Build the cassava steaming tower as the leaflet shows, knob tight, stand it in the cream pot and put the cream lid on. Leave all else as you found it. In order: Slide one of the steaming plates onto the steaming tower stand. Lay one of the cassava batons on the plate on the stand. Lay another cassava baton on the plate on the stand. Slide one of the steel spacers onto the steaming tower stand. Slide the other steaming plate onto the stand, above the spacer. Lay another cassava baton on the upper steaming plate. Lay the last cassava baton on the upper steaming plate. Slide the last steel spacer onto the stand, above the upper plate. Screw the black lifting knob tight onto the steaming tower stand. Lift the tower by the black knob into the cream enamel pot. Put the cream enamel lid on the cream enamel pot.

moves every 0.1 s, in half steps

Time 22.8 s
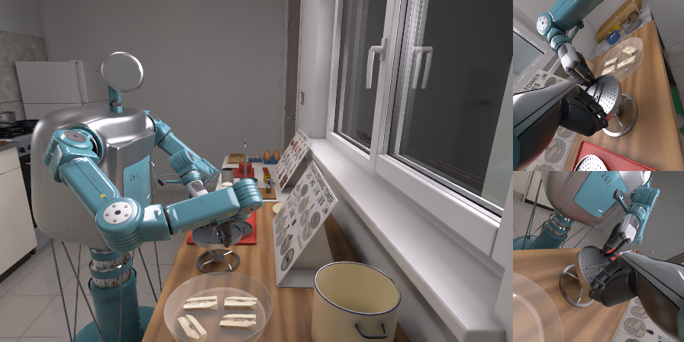C517 R478612453499599511453490588000t515540624i521553625m505554625e428575404 L456612484511599496432510573000t515460624i521447625m503446625e444596571

R500500500 L500500500
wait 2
R500516500 L500516500
R500534500 L500532500
R500544500 L500544500
R500546500i499491497m500490495 L500546500
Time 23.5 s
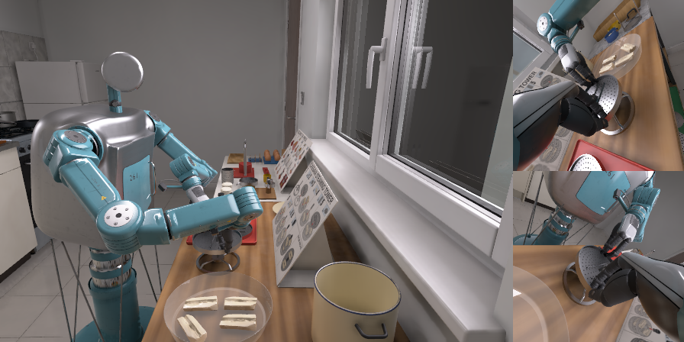C517 R478617453499599512453490588000t515540624i521553625m505554625e427577405 L457617484511599496432510573000t515460624i521447625m503447625e442598572

R500546500 L500548500
R500546500 L500548500
R500542500 L500542500
R500536500 L499534502
R500520500 L499520502
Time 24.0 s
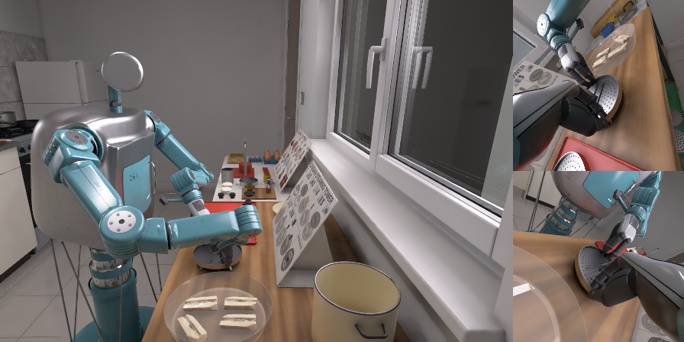C517 R478630453499599512453489588000t515540624i521553625m504554625e427582408 L457630484511599496432510573000t515460624i521447625m503447625e437602575

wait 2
L500500500
Rt501514494i500494497m501493496 Lt500486495i500506498m501508496
R500502500500502500500t500505499i500498500m500497499 L500500500500502500500t500495499i500502500m501503499
Rt500499500i500501500m500501500 Lt500501500i500499500m500499500
Rt500499500i500501500 Lt500501500i500499500
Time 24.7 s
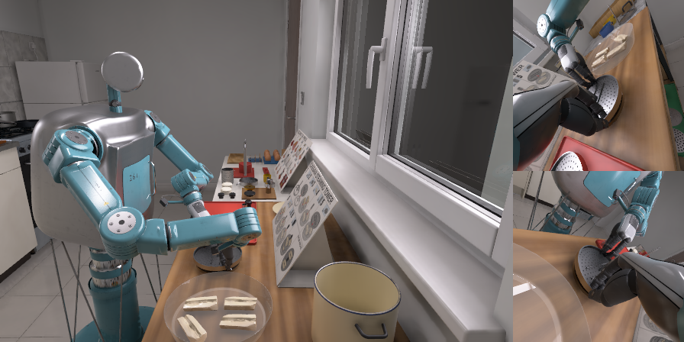C517 R478631453500599512454489588000t515539624i521553626m504554625e426582408 L456631484511599496433511574000t515461624i521446625m504446625e437602575

R501498498t500499500i500502500m500502500 L500498500500498500500t500502499i500498499m499498499
R501482498t500498500i500503500m500502500 L500482500t500502500i500497500m500498500e511490497
R499462497t500494500i500507500m500506500 L504462500t500506500i500493500m500493500
R499444490499502502500t500489500i500512500m500511500 L526452508498500499500t500511500i500488500m500488500
R497438477498506503500t500484500i500516500m500515500e496470475 L549454514495502497500t500516500i500484500m500485500
